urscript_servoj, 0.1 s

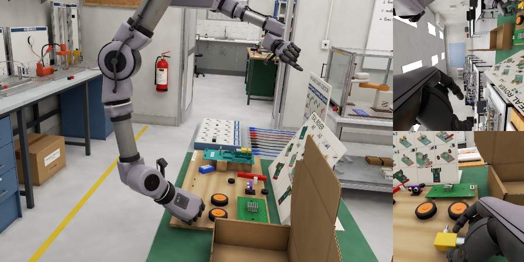R joints -38 6 51 -43 40 75, 50 -199 37, 2 64 -76, 98 -15 -9, 15, tips 15 26 124, 22 68 125, 5 43 75, -11 40 66, -27 38 60. L joints -24 75 109 158 -45 -159, 397 311 430, 75 -44 -50, 33 90 -30, 23, tips 15 -20 124, 23 -73 126, 5 -43 74, -11 -40 66, -27 -37 59. Torso joints 789. Base. Camera 144 -1116 597, -9 95 -31, 99 12 6
servoj([-0.6580, 0.0971, 0.8865, -0.7422, 0.7051, 1.3084]) # right
rq_move(215) # right
set_thumb([0.015, 0.026, 0.124]) # right
set_index([0.022, 0.068, 0.125]) # right
set_middle([0.005, 0.043, 0.075]) # right
set_ring([-0.011, 0.040, 0.066]) # right
set_little([-0.027, 0.038, 0.060]) # right
servoj([-0.4244, 1.3069, 1.9068, 2.7530, -0.7839, -2.7812]) # left
rq_move(195) # left
set_thumb([0.015, -0.020, 0.124]) # left
set_index([0.023, -0.073, 0.126]) # left
set_middle([0.005, -0.043, 0.074]) # left
set_ring([-0.011, -0.040, 0.066]) # left
set_little([-0.027, -0.037, 0.059]) # left
set_torso([0.789])
set_base([0.000, 0.000, 0.0000])

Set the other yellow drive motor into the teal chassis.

rq_move(228) # right
set_thumb([0.015, 0.029, 0.124]) # right
set_index([0.022, 0.064, 0.125]) # right
set_middle([0.005, 0.043, 0.074]) # right
set_little([-0.027, 0.037, 0.060]) # right
rq_move(196) # left
set_ring([-0.011, -0.040, 0.065]) # left
